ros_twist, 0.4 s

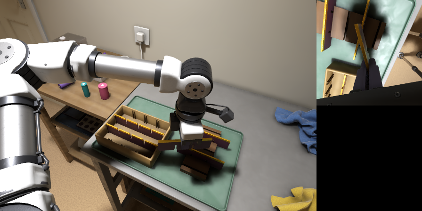R 578 -178 119, 0 -1 -100, -97 -24 0, 3. Camera 253 -158 575, 70 12 -70, 18 -98 1

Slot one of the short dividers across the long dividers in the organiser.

twist: {linear: {x: 0.038, y: 0.080, z: 0.007}, angular: {x: 0.01, y: 0.00, z: 0.68}}
gripper: {position: 0.000}
